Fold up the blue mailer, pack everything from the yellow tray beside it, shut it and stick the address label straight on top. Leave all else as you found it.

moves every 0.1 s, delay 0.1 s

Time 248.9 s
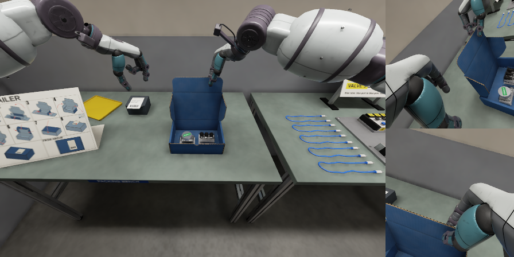C544 R520570397466594499501501600000t522546654i525570655m509555593e633537304 L447564380505600507435509424036t522481653i521403655m509446593e346530279

Rt501506498i501493498m500500499
Rt502517493i503482492m500500496
Rt503528487i505473486
Rt504531486i506471485m500500496
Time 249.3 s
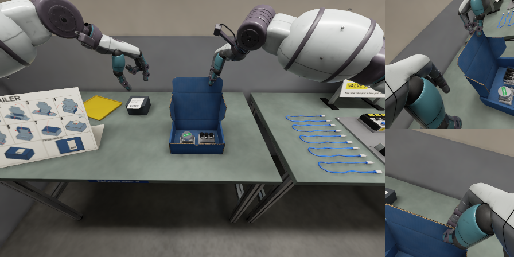C544 R520570397466594499501501600000t522549653i525566655m509555591e633537304 L447564380505600507435509424036t522481653i521403655m509446593e346530279

Ri506471486m500500496
Rm500500496
Rm500500496
Rm500500496
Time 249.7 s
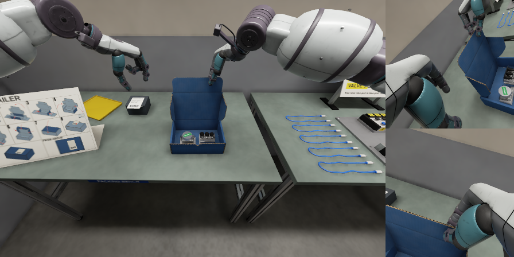C544 R520570397466594499501501600000t521550653i525567655m509555586e633537304 L447564380505600507435509424036t522481653i521403655m509446593e346530279

hold
R501500500501500500500t504529487m500500496
R501500497507500500500
R500501494513500500500 L502500501499500499500
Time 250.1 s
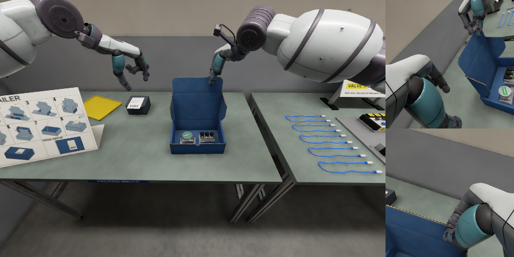C544 R520570397466594500501501600000t521550653i525567655m509555582e633537304 L447564380505600507435509424036t522481653i521403655m509446593e346530279

R500501492517500500500m500501498 L513501504495495498500
R500501491517500500500 L524502509492490496500
R501502492517500500500 L529503512490488495500
R501503494517499500500e512513488 L529503513490488495500e521493524
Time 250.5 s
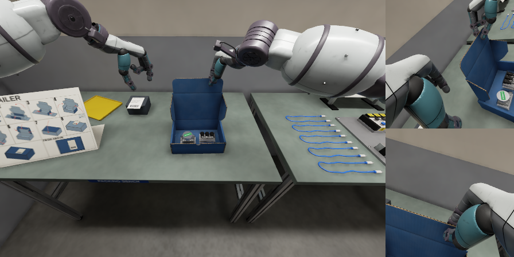C544 R520570395467592521502478598000t522550652i525567655m509556579e638541299 L453565382509600501441506419036t522481653i521403655m509446593e350530284

R500503493517499500500e511514488 L529503512490488495500e520492524
R499504492517500500500t503528488i506469485e509518489 L528502511490488495500e521494524
R500506492518500500500e509523488 L528503510490488496500
R500508492518500500500e506525489 L528503511491488496500
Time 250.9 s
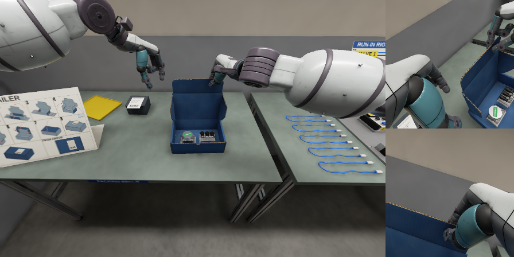C544 R520570392467584543501454589000t522551652i525567655m509556579e642547294 L466566386517598487457496410036t522481653i521403655m509446593e359527295

R500511491517500500500 L528505512491488495500
R500514491517500500500 L528504512491488495500
R499518491518500500500 L528505512490488495500
R499522491518500500500 L528504512490488495500
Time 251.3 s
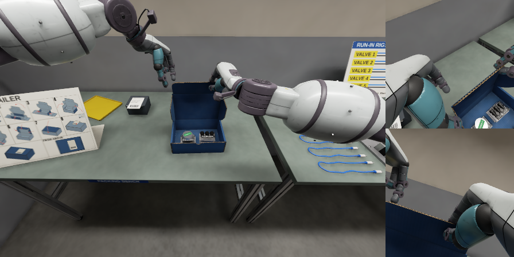C544 R520572388467567566501430572000t522552652i525568655m509556579e645562288 L480567391529593476476482405036t522481653i521403655m509446593e371526307

R499524493517499499500e500532488 L528504512490488495500e522497517
R499525495516500499500e499530489 L527504513491487495500e522496516
R499525496516500500500e497531490 L527504513491487495500e523498516
R499524496515500499500e496530491 L525505511491489496500
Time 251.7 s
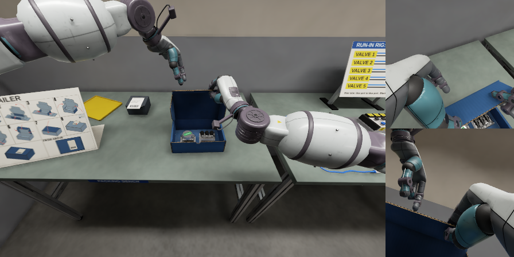C544 R520577385467551580501416554000t522552652i525568655m509556579e645571284 L491569395539587469490471405036t522481653i521403655m509446593e378526312

R499517498510500499500e496519495 L516503507494493497500
Rt504528487i506469485
hold
hold
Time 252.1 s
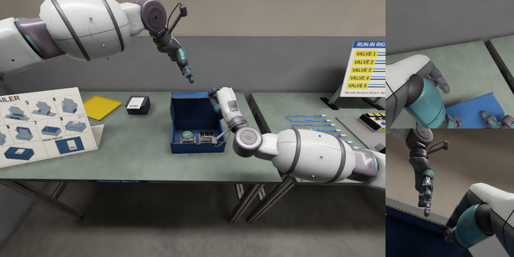C544 R520581383467537587501408539000t521551653i525568655m509556579e644579281 L499569398547582466499462407036t522481653i521403655m509446593e384526316

Rt504526488i505472487 L499514502500499500500
Rt504522491i505476490 L499527504500498500500
Rt503519493i504479492 L498531504500498500500
Rt503517494i504482493 L498526504
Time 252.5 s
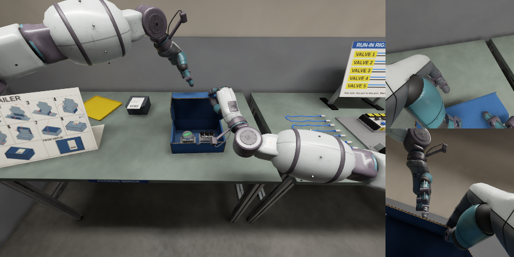C544 R520582383467537587501408539000t521550653i524568655m509556579e644579281 L498575398547582467500462407036t522481653i521403655m509446593e384529317

R499505503t503515494i503483493 L499521502e499506500
Rt501515495i500484494 L500516500
R499508504500499499500t501514495i501485495 L500509499
R500510506501498500500t502514495i502487495 L500510498t499498500i500502500
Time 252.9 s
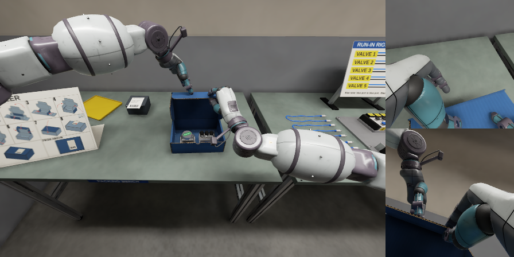C544 R520582383467537587501408540000t522549653i525567655m509556579e645579281 L498584399548582467501462407037t522482653i521403655m509446593e384532316

R501512507501498500500 L500511498t499495500i501505500
R500512508501498499500i501488496 L500511497i501506500
R500513508501499499500t502515495i501489496 L501511496
R500514506501500500500t502511496i501491497 L501512495t498500500
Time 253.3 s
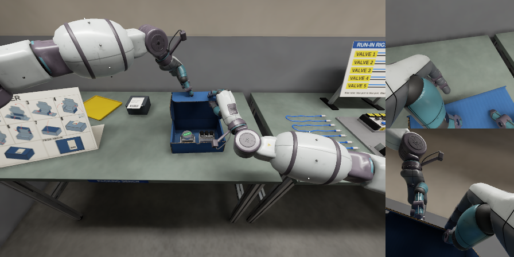C544 R520585384464534587499407537000t521547653i525568655m509556579e644581280 L498586398548581467501462407031t524478653i522407655m509446593e383533316

R500511505t501504499i501496499 Lt498495500i501506499m500500498
R500508505t501500500i501499500 Lm500501496
Li500505499
Rt501501500i500498499 Lt497499500i499496500m500500502
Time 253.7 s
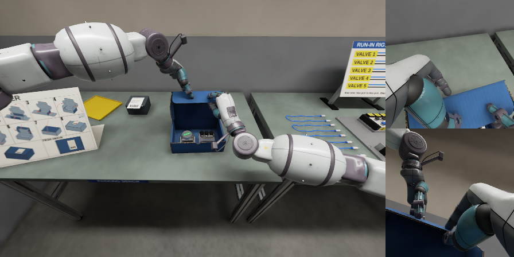C544 R520587385463532587500406534000t520545654i525571656m509556579e643583280 L498588397548581467501462408026t524476653i523413654m509446591e383534316

Rt501501499i500499499 Li499495501m500500503
Rt501500499i500500499 Lt497501500
Rt501496499i499505499m500499503 Lt497501500m500499501
Rt501493499i499508499m500497505
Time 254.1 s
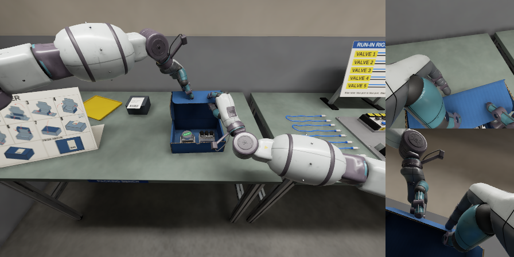C544 R520588386464533587499406535001t521543654i525572655m509556579e643583280 L498588397548582467501462407027t523475653i522409655m509446593e383534316

Ri498508498m500499510 Lt497500500
Rt500497500i499507499 Lt497499500
Ri500501500m500500505 L499502500t497498500
Ri500498501m500500503 Lt497497500
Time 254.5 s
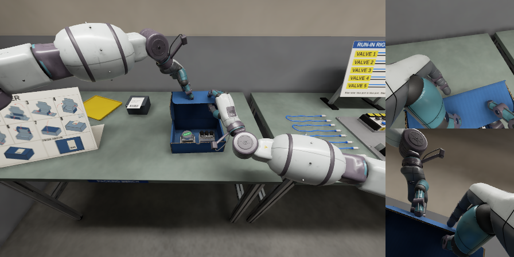C544 R520588386464534587499407536010t522537653i523581654m509554588e643583280 L498588396548582467501462407030t522478654i522409655m509446593e382534316

Rt500501500i500497501m500500503
Lt497496500
Rm500501502 Lt497495499
hold
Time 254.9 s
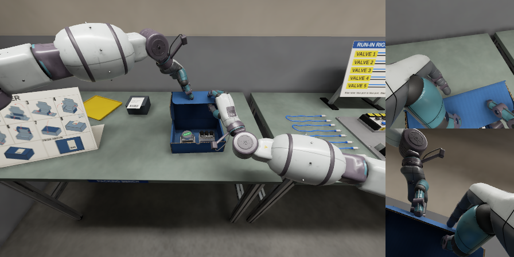C544 R520588386464534587499407536008t522538653i523579655m509554591e643583280 L498588396548582467501462407030t522478654i522409655m509446593e382534316

hold
Lt497495499
hold
R500501499
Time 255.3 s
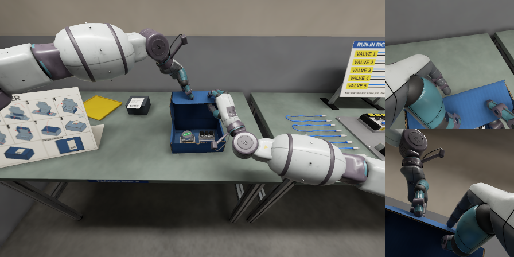C544 R520588386464534587499407536009t522538653i523579655m509555592e643583280 L498588396548582467501462407028t522476653i522409655m509446593e382534316

R500503490e503498497
R501505481t500498500i500502500 Lt498498500i500503500
R504504477499500499500t500497500i500503500m500500501 L499505499497499500500t499499500i500506500
R508502476497499497500 L499507496493499500500t500498500i500502500
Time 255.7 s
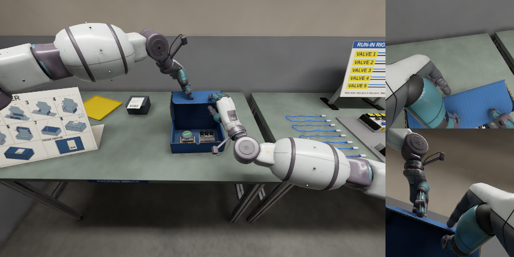C544 R520590380464534587499407536010t521537653i523579655m509555592e645583278 L498588396548581467501462408027t522476653i522410655m509446593e383534316

R517497478493497494500 L499509495491500500500t500494499i500504499m500500499
R524493479489496492500e530461474 L499510494493501500500t500492499i501503499m500500497
R529489479487495490500 L499509491499500501500m500500497
R531489479486494489500 L499508489505500500500
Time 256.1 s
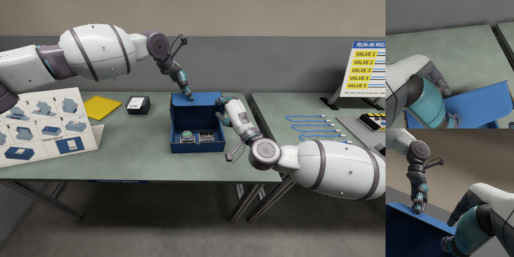C544 R528588370465547581489412546013t521535653i523581655m509555593e654574269 L498590394548578459502453412025t522476654i523415654m509446588e384535317

R531489479485494489500 L499506492i500501500m500499500
R529490481485494489500t500498500i499502500 Lm500499500
R525494488486493489500
R521499496486492490500 L499504501500499500500
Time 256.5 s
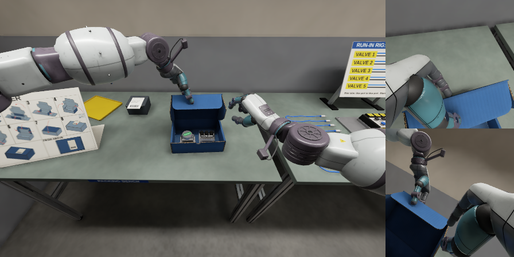C544 R542585361468568566470427561014t521534653i523582655m509555593e665555254 L498591391547580463501457410024t522475653i523416654m509445585e382536316

R516502502487492490500
R513504505488491491500
R511505506489491491500
R511505507489492491500e498476508
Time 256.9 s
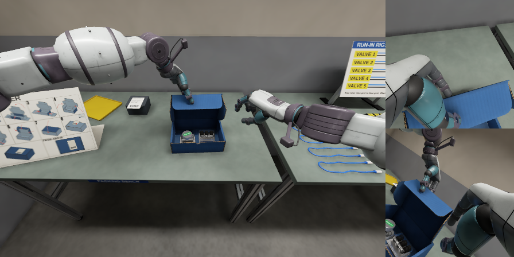C544 R549587360472583549453444568016t521533653i523583655m509555593e668545248 L498591391547580463502457410024t522475653i523416654m509445585e381535315

R510505507489492491500e497475511
R510505507488491491500e496478512 Le500499500
R510505506488491491500e494482515
R511506506488491490500e494483516
